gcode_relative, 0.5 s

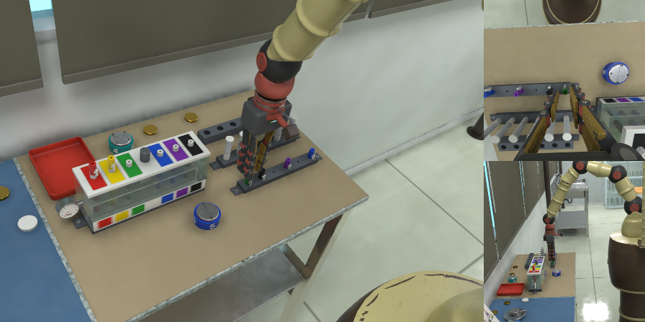R 592 3 72, 0 0 -100, -16 99 0, 24. Camera 0 447 782, 59 -41 -69, -43 -89 16

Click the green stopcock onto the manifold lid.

G91 G1 X1.1 Y0.2 Z-1.1
